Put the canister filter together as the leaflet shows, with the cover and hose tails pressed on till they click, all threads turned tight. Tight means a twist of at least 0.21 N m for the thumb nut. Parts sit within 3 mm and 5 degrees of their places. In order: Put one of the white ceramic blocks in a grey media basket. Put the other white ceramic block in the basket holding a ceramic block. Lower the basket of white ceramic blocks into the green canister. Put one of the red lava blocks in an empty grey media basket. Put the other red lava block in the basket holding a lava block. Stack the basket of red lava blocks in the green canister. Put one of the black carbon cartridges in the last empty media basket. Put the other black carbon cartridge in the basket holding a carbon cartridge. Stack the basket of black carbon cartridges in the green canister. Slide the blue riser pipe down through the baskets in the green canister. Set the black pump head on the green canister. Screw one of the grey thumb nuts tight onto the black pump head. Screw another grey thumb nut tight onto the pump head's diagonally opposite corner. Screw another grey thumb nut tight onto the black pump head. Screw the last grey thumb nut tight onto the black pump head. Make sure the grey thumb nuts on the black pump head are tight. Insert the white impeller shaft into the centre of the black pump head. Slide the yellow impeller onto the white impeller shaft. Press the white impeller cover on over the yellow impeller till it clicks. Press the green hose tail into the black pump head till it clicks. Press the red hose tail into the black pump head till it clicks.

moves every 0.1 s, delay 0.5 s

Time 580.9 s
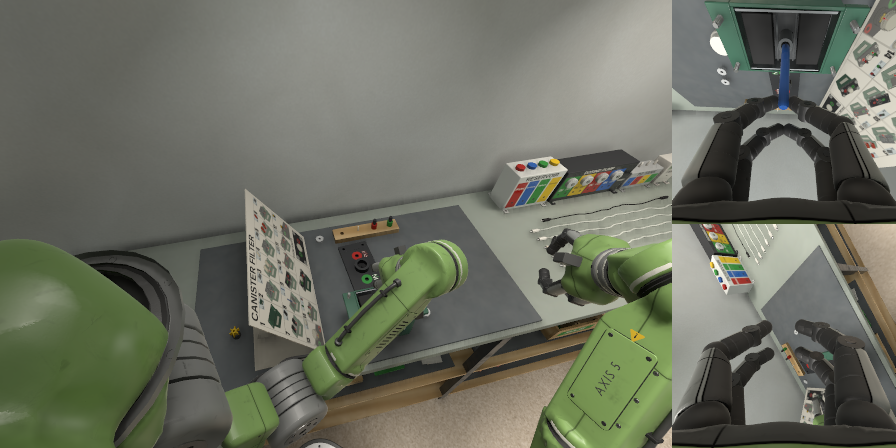C546 R596604325526576559468564431025t518480647i518520646m482520647r482480647e559617244 L529645348490585552402502478007t518510647i518488647m482494646r482506646e480630279

L499517499
L499518499
L499517499
L499517499
L500517499
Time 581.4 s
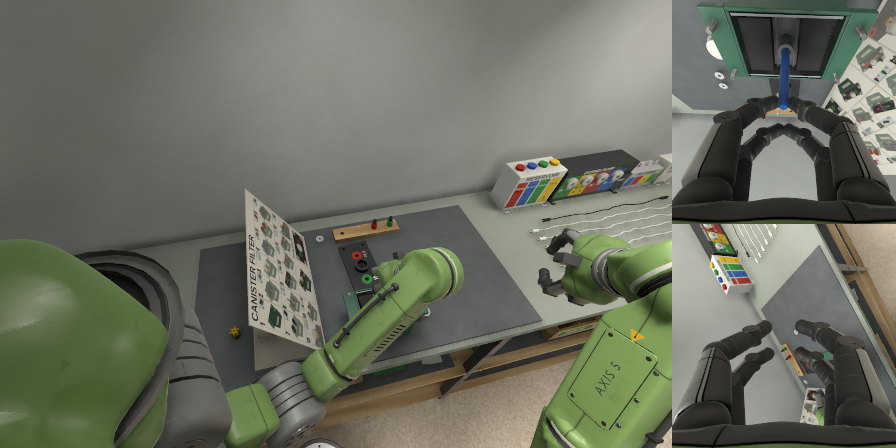C546 R596604325526576559468564431025t518480647i518520646m482520647r482480647e559617244 L530651348490585552402502478007t518510647i518488647m482494646r482506646e479633278

L500517500t500494498i500511495
L499517499
L499517499
L499515499
L499508499
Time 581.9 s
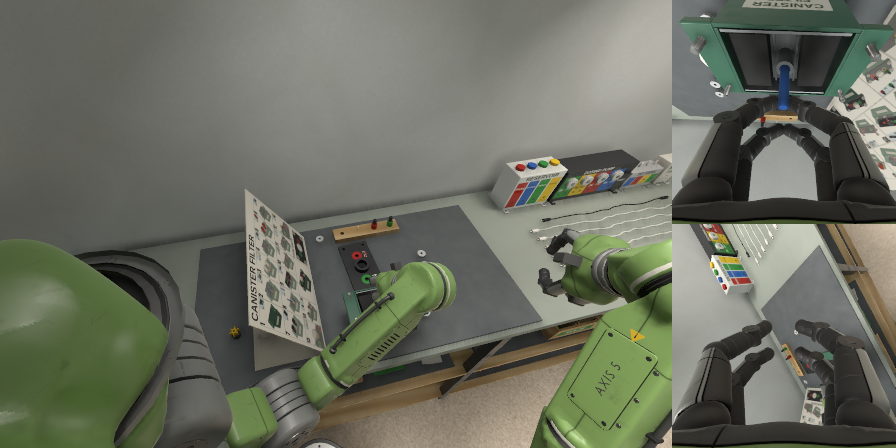C546 R596604325526576559468564431025t518480647i518520646m482520647r482480647e559617244 L530660348490585552402502478007t518510647i518488647m482494646r482506646e476637276

L499502499t500495498i500507497m500505498r500495498
Lt500498499i500502499m500502499r500498499
Lt500501500i500499500m500499500r500501500
Lt500501500i500499500m500499500r500501500
Lt500502500i500498500m500498500r500502500
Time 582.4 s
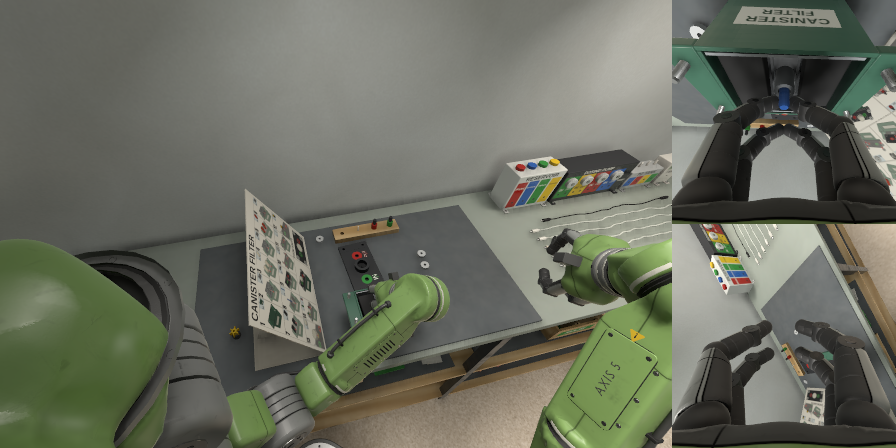C546 R596604325526576559468564431025t518480647i518520646m482520647r482480647e559617244 L530670348490585552402502478007t518511647i518488647m482494646r482506646e474639275

Lt500502500i500497500m500497500r500503500
Lt500505499i500493500m500492500r500507500
Lt500505499i500491500m500491500r500509500
Li500493501
Lt500501500i500499500
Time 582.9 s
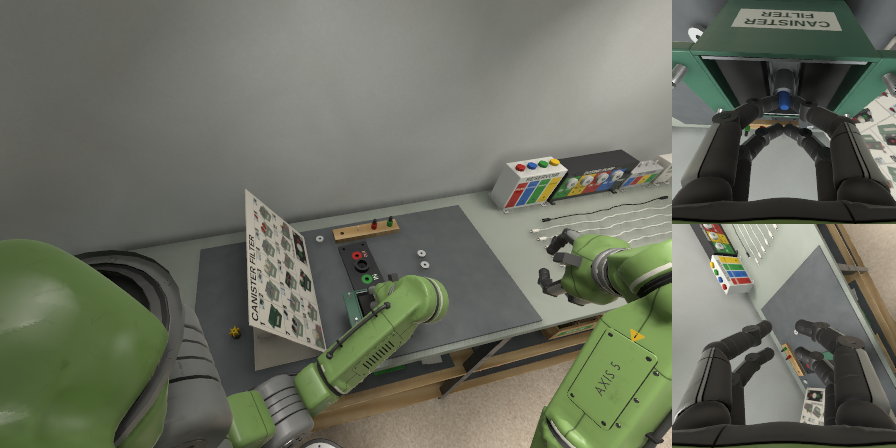C546 R596604325526576559468564431025t518480647i518520646m482520647r482480647e559617245 L530670348490585552402502478009t518513647i518487646m482493646r482508646e474639275

Li500502500
Lm500499501r500501501
hold
hold
L499492499
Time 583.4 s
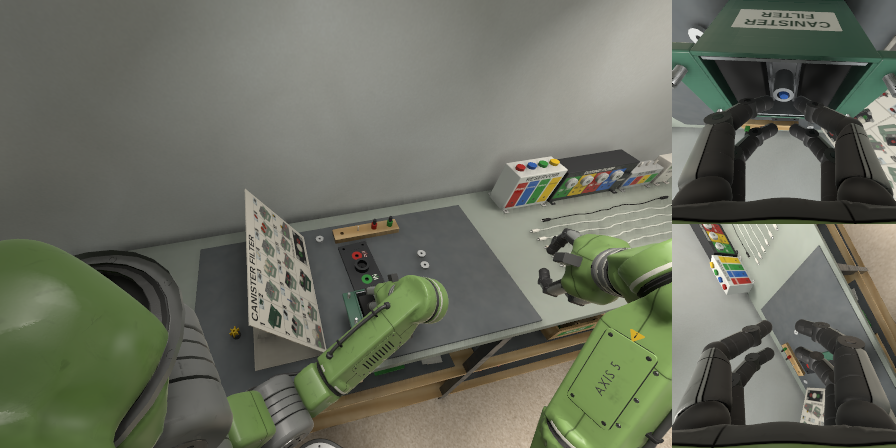C546 R596604325526576559468564431025t518480647i518520646m482520647r482480647e559617244 L530670348490585552402502478023t518518646i518480646m482484646r482516646e474639275

L499483500
L499475500
L499471502t500503500i500497500m500497500r500503500
L499475509498502501500t500508500i500492500m500491500r500509500
L498483519495506502500t500513500i500487500m500486500r500514500
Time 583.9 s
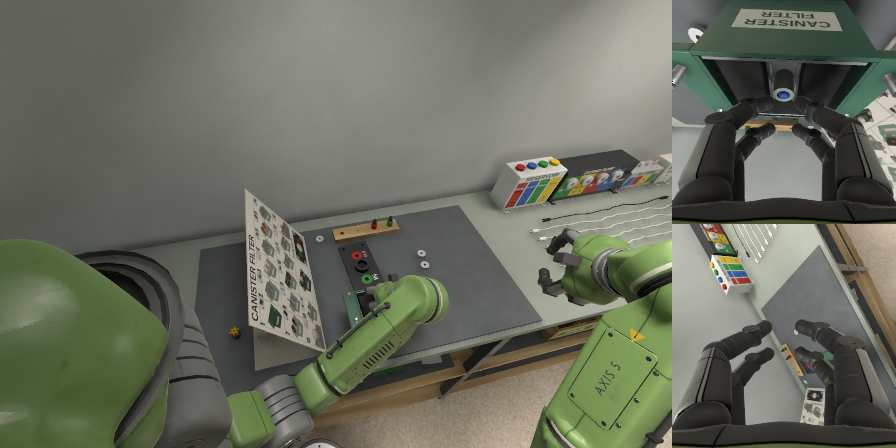C546 R596604325526576559468564431025t518480647i518520646m482520647r482480647e559617244 L530670348490585552402502478021t518518646i518481646m482482647r482518647e474639275

L496489533491513503500t500512500i500488500m500487500r500512500
L495493545489521505500
L495500548487528506500t500503500
L495508545486532507500
L496516539487534507500
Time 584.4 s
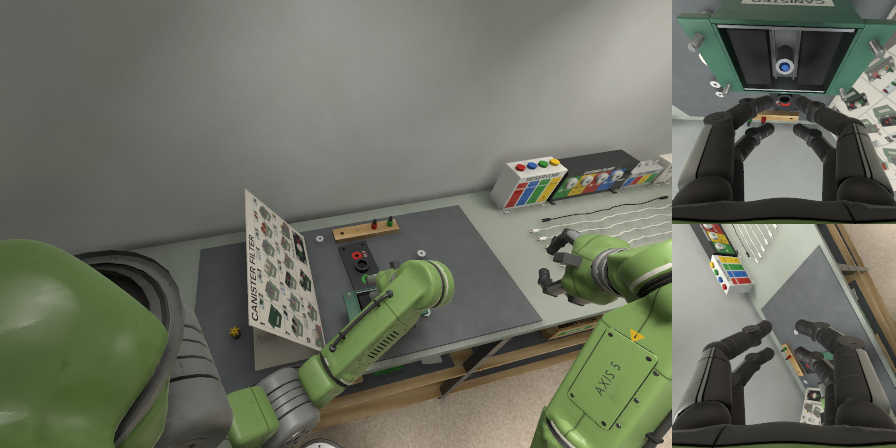C546 R596604325526576559468564431025t518480647i518520646m482520647r482480647e559617245 L529658350491586551402502479027t518522647i518479646m482479647r482521647e477636278

R499499498 L497522534487535507500
L497527529488535506500
L497530526488535505500
L496532523489536505500
L495531520491536504500
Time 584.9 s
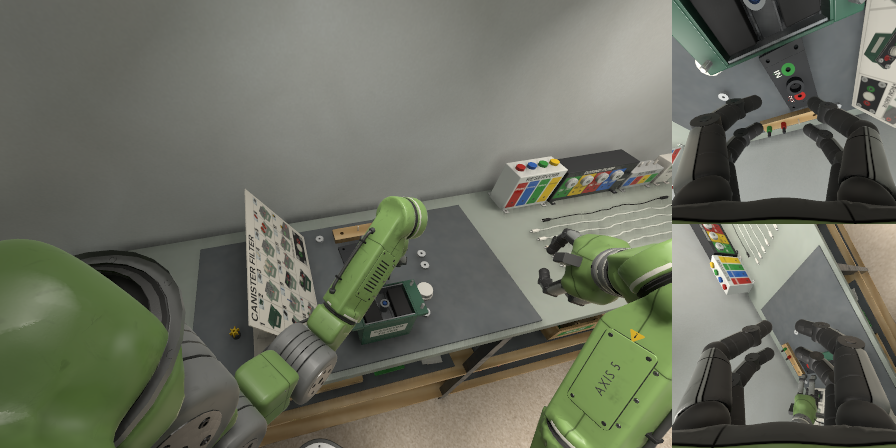C546 R596604325526576559468564431025t518480647i518520646m482520647r482480647e559617244 L528658372499594533403491521050t518533647i518467646m482467647r482533647e484628295

L495527515493532503500
L496520510495526501500
L498511505498515500500
L499503500
hold
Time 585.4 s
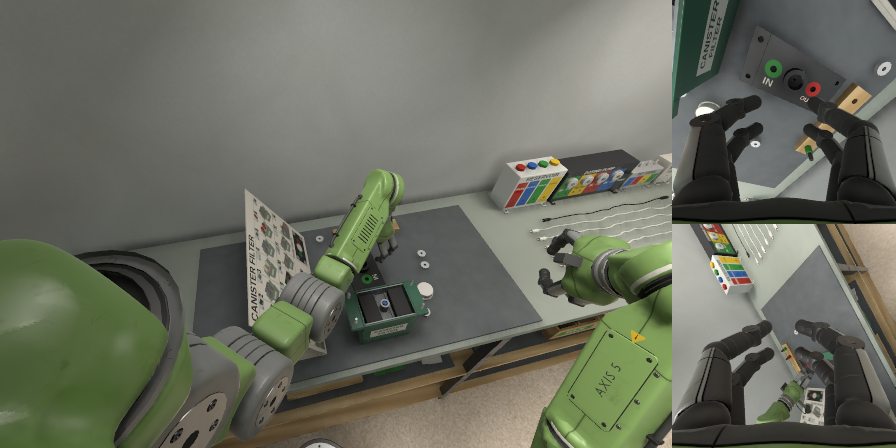C546 R596604325526576559468565431025t518480647i518520646m482520647r482480647e559617244 L526672387501600508438494578050t518533647i518467646m482466647r482533647e488618315

hold
L495511497
L491523495
L490526494
L492522496501500500500
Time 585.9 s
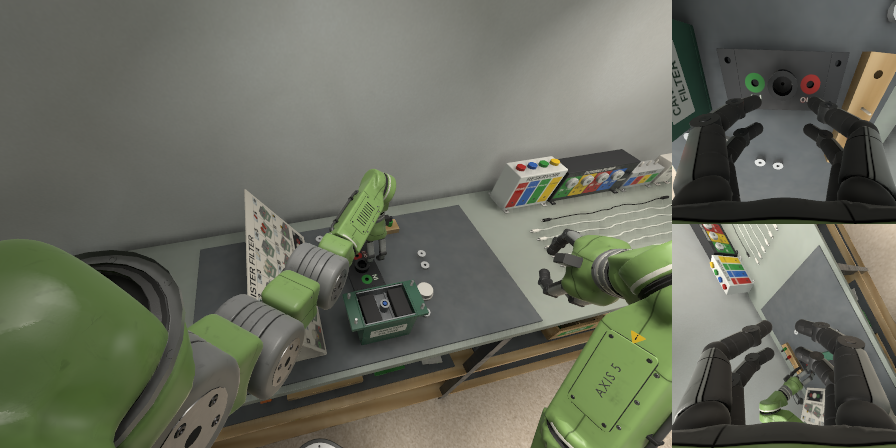C547 R596604324526576559468564431025t518480647i518520646m482520647r482480647e559617243 L525682392500600500471500596050t518533647i518467646m482466647r482533647e490611323

L494519497
L497515498
L499514498
L499513498
L500507499
